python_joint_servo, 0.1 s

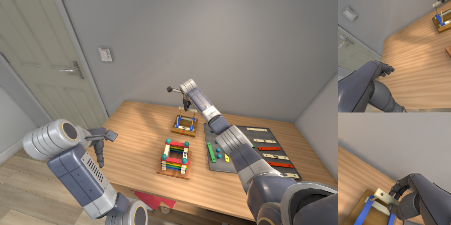R joints 19 69 -45 43 17 -74 44, 728 -288 120, 0 0 -100, 85 -52 0, 13, tips 15 33 124, 24 60 125, 6 60 125, -10 43 56, -22 42 51. L joints -39 45 36 120 -25 -116 -23, 456 143 204, 0 0 -100, -99 12 0, 96, tips 15 12 123, 21 -106 124, 4 -106 125, -13 -107 122, -28 -104 102. Torso joints 535. Base. Camera 117 -22 626, 75 -19 -64, -24 -97 0
right.servo_j([0.323, 1.207, -0.784, 0.759, 0.298, -1.287, 0.762])
right.gripper.move(0.013)
right.move_thumb(0.015, 0.033, 0.124)
right.move_index(0.024, 0.060, 0.125)
right.move_middle(0.006, 0.060, 0.125)
right.move_ring(-0.010, 0.043, 0.056)
right.move_little(-0.022, 0.042, 0.051)
left.servo_j([-0.688, 0.784, 0.631, 2.090, -0.440, -2.018, -0.405])
left.gripper.move(0.096)
left.move_thumb(0.015, 0.012, 0.123)
left.move_index(0.021, -0.106, 0.124)
left.move_middle(0.004, -0.106, 0.125)
left.move_ring(-0.013, -0.107, 0.122)
left.move_little(-0.028, -0.104, 0.102)
torso.move(0.535)
base.move(0.000, 0.000, 0.000)

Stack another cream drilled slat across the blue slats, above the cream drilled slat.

right.servo_j([0.323, 1.204, -0.785, 0.756, 0.296, -1.282, 0.763])
right.gripper.move(0.000)
right.move_thumb(0.017, 0.054, 0.118)
right.move_index(0.022, 0.050, 0.121)
right.move_middle(0.005, 0.051, 0.121)
right.move_ring(-0.011, 0.042, 0.056)
